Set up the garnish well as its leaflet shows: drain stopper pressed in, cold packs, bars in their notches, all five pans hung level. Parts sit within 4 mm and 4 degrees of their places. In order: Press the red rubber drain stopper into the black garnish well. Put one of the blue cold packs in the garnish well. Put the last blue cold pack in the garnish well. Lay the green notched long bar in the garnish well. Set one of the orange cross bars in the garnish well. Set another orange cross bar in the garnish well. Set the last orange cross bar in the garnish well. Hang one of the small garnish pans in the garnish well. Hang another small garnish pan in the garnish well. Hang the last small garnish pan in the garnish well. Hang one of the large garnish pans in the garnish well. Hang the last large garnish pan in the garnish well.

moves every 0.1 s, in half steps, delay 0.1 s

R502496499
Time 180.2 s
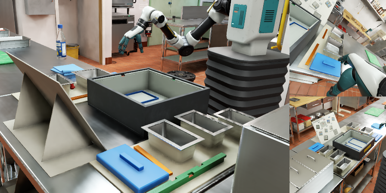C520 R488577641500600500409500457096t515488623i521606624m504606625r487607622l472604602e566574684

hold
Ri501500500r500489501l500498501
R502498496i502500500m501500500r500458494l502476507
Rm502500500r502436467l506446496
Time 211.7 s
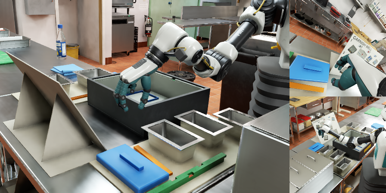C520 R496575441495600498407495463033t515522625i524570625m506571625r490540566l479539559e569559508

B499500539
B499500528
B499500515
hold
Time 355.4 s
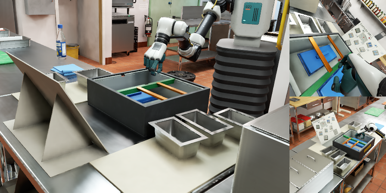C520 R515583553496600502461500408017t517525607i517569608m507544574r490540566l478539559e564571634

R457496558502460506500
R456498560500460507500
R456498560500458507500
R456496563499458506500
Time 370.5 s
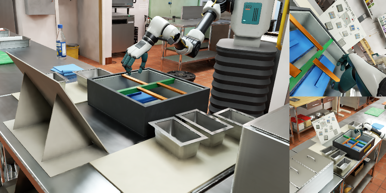C520 R493581557484597516426499433044t515515624i521581621m505567608r488561600l481534562e563564625

R503488501i500505502m499507505r500513506
R503474501i500505502m500504505r500510505
R503464501i500505501m500504504r500507504
R504462502i500506501m500504504r500505504
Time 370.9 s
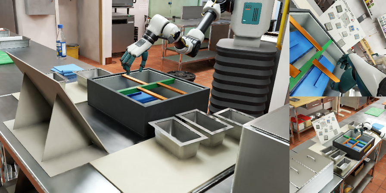C520 R493579557484597516426499433055t515512624i521587623m504576615r488576608l481534562e563563625

R504472502i500506501m500504504r500505504
Ri500505501m500504504r500504504
R501494502i500505500m500504504r500505503
Ri500506500m500505503r500505503
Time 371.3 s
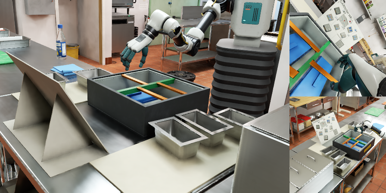C520 R493575557484597516426499433061t515512624i521594625m504582620r488582613l481534562e562561623

Ri500506500m500505503r500505503
Ri500505500m500505503r500505503
Ri500505499m500505503r500505502
Ri500506499r500505502
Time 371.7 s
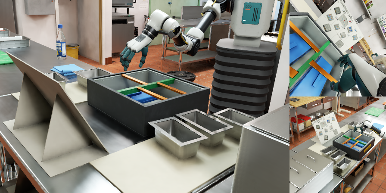C520 R493575557484597516426499433068t515512624i521602624m504588624r488588617l481534562e562561623

Ri500506499r500506502
Ri500505499r500505502
Ri501506498r499505502 B504499506
Rr499506501 B511497518
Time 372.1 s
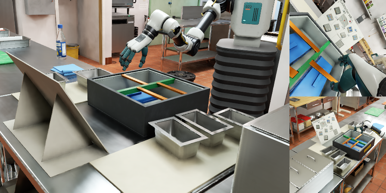C520 R493575557484597516426499433073t515512624i521609623m504591625r488595619l481534562e562561623

Rr499506501 B520495531
Ri500502499r500506500 B527494541
R499502491r500506500 B534493550
Rr500506500 B538493558
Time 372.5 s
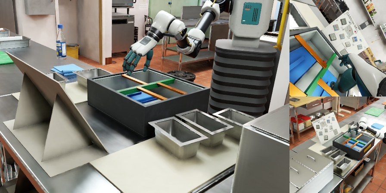C520 R499575534483597514433499426074t515512624i522612622m504591625r487603620l481534562e561561609

Rr500505500 B542492564
Rr500505500 B544492568
Rr500505500 B544492568
B541492564
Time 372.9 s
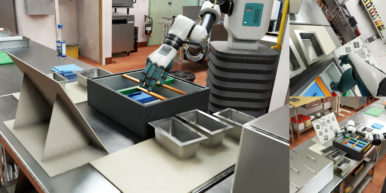C520 R517575490480597511448499414074t515512624i522611622m504591625r487610620l481534562e563561578

B539492560
B534493552
B528494543
B520495532
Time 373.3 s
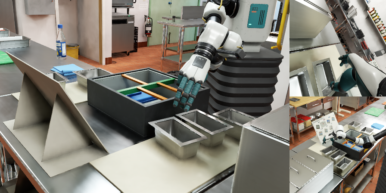C520 R540575455479597507464499407074t515512624i522611622m504591625r487613620l481534562e570562549

B512497520
hold
hold
hold
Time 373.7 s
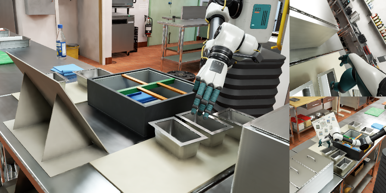C520 R548575447478597506469499405074t515512624i522611622m504591625r487613620l481534562e574562539

hold
hold
hold
hold
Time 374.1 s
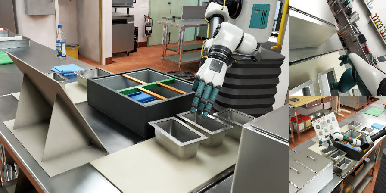C520 R547575447478597506469499405074t515512624i522611622m504591625r487613620l481534562e574561539

hold
hold
hold
hold
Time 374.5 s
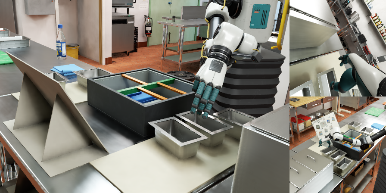C520 R547575447478597506469499405074t515512624i522611622m504591625r487613620l481534562e574561539

R496502508501492497500
R489508512501482494500
R480514521502472492500
R475516524502466492500
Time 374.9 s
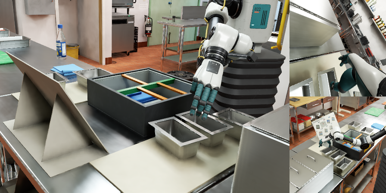C520 R546576448480598505476500403074t515512624i522611622m504591625r487613620l481534562e571562540

R474520527501462490500
R474522527502462489500
R476520526505462489500
R475520524505462489500
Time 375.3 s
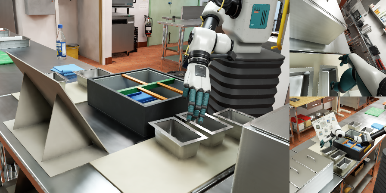C520 R540581453486599503502503400074t515512624i522611622m504591625r487613620l481534562e558564548

R475520524505462489500
R473520525506462491500
R473520525506462491500
R473520525506464491500
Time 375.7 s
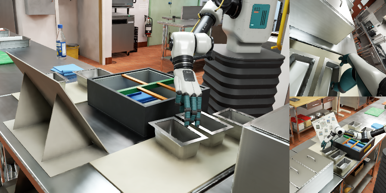C520 R535586457491600504528506404074t515512624i522611622m504591625r487613620l481534562e546561552

R475520524506464491500
R478518522507466493500
R483512518506472494500
R488508515503482498500
